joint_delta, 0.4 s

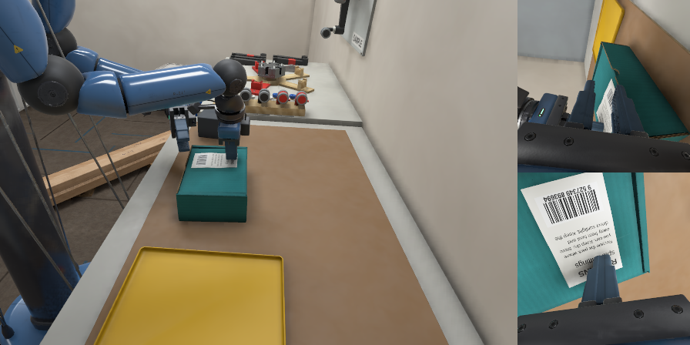R joints -29 13 81 13 -87 29, 461 54 99, 1 26 -97, 0 97 26, 0. L joints 16 -21 90 77 -82 -19, 335 65 120, 32 -91 -26, -8 24 -97, 25. Torso joints 790. Base. Camera 530 -688 512, 1 85 -53, 100 3 5

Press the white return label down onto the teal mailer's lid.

R497487531500481508501 L627540513462368520515 B500500500
